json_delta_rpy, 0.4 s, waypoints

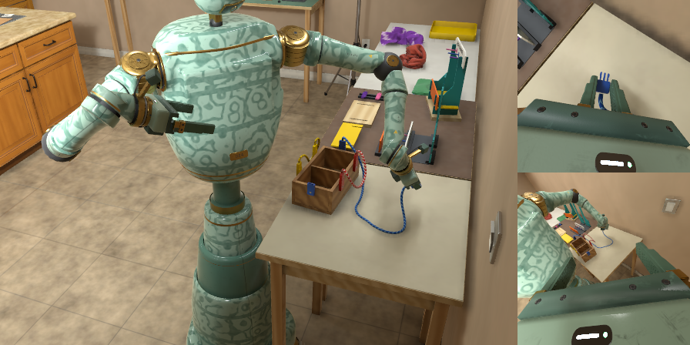R 413 -194 568, -7 93 -37, 100 8 0, 110. L 318 557 116, -14 63 -76, 91 -21 -35, 24. Base. Camera 1411 -478 1068, -78 33 -53, 41 91 -3

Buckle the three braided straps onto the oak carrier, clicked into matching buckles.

{"right": {"position": {"x": 0.0, "y": -0.1, "z": 0.0}}, "left": {"position": {"x": -24.0, "y": -69.4, "z": 25.5}, "rotation": {"roll": -10.1, "pitch": 15.7, "yaw": -19.1}, "grip": 0.00}, "base": {"forward": 0.1, "left": 0.0, "turn_left": 0.0}}
